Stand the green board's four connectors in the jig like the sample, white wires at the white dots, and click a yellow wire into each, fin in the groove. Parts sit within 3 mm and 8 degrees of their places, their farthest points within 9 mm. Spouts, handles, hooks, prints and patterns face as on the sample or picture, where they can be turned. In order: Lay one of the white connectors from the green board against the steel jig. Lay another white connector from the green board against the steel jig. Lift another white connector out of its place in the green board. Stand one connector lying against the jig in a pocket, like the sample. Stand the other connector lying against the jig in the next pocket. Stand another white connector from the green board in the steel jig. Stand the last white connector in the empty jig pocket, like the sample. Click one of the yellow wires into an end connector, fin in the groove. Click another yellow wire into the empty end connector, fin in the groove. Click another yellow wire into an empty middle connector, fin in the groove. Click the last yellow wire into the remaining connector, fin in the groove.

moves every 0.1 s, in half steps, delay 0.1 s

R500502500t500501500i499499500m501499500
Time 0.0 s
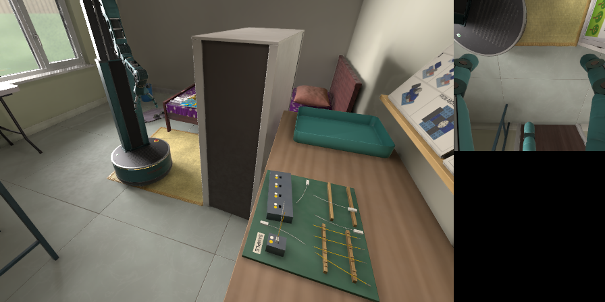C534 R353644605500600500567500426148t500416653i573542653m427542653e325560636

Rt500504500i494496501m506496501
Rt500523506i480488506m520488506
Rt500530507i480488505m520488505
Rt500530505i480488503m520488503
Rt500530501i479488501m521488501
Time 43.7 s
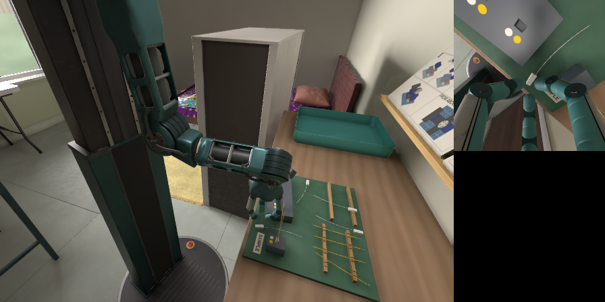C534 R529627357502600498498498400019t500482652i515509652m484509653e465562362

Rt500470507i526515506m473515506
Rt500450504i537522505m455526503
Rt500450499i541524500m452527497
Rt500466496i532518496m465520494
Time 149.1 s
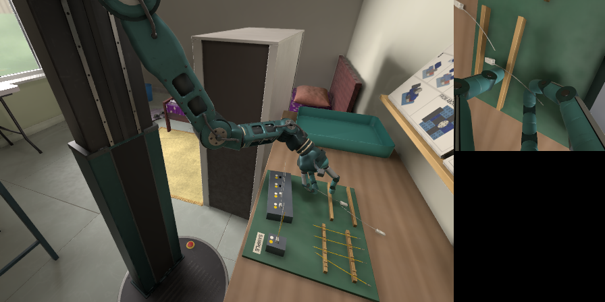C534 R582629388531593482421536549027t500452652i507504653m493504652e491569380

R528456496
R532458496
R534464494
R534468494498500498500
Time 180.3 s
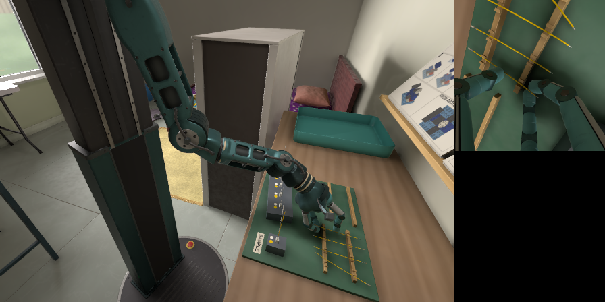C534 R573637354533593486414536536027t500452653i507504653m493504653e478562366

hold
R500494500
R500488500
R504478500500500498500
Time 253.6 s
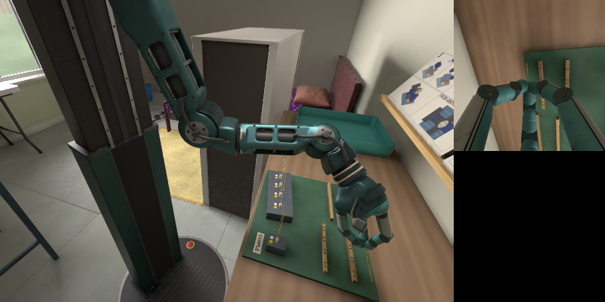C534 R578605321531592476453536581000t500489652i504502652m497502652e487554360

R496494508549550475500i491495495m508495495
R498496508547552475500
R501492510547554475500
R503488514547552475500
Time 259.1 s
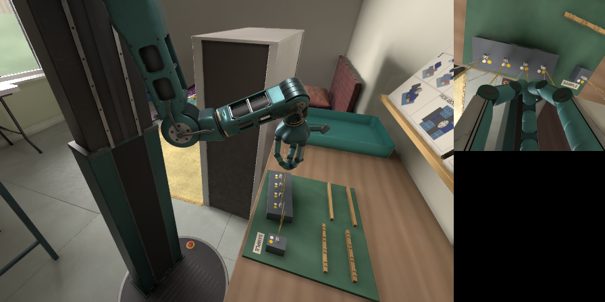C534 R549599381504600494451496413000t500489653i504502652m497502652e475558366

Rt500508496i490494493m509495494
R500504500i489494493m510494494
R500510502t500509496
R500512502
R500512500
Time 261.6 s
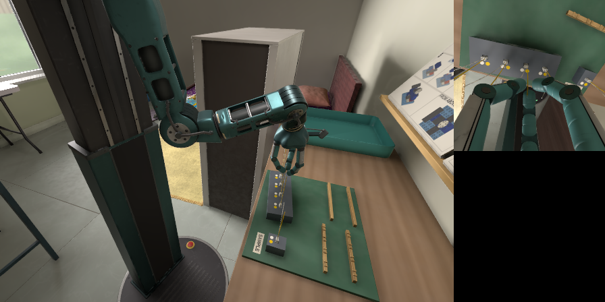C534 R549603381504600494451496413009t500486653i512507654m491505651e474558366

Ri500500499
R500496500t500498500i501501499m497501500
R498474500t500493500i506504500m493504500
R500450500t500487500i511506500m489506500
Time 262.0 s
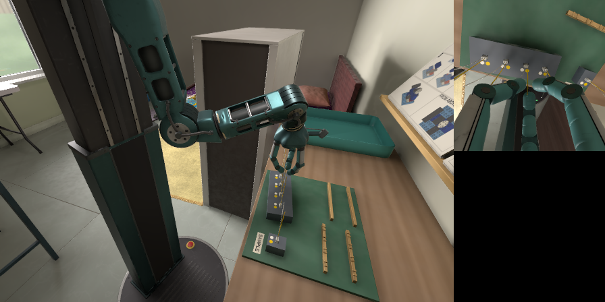C534 R549602381503600494451496413013t500485653i513507652m487507652e474558366

R506436494t500484500i515509500m485508500
R513432483t500487500m488507500
R517442477
R515456477
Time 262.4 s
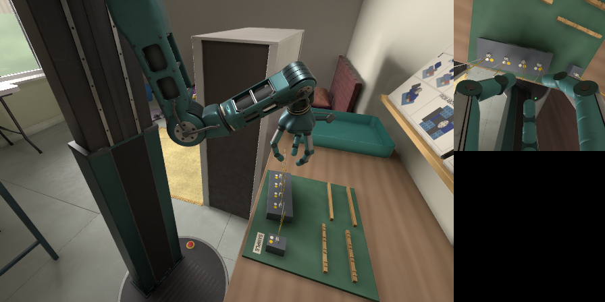C534 R550589379504600494451496413046t500468653i527515652m473515652e478557365

R509476485
hold
hold
hold
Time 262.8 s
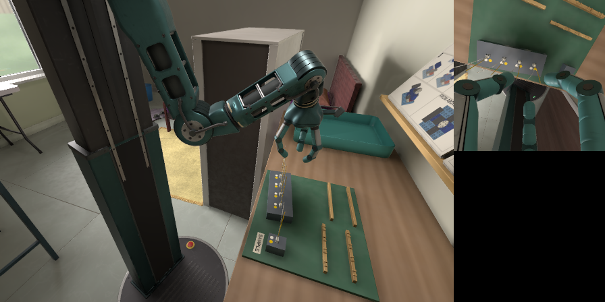C534 R552584377503600494451496413050t500466653i529516652m471517652e483556365

hold
hold
hold
hold
hold
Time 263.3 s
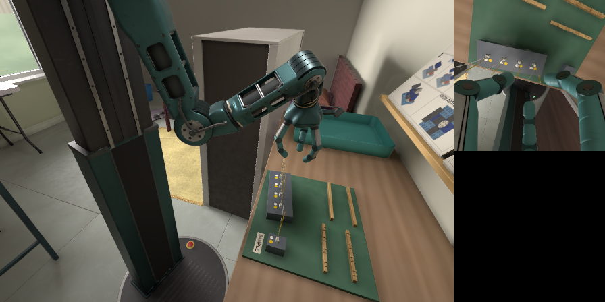C534 R552584377503600494451496413050t500466653i529516652m471517652e483556365

hold
hold
hold
hold
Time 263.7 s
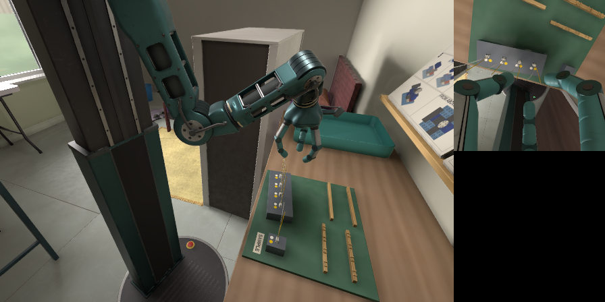C534 R552584377504600494451496413050t500466653i529516652m471517652e483556365

hold
hold
hold
hold
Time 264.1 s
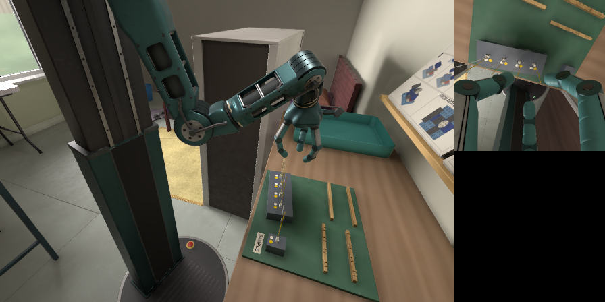C534 R552584377504600494451496413050t500466653i529516652m471517652e483556365

done
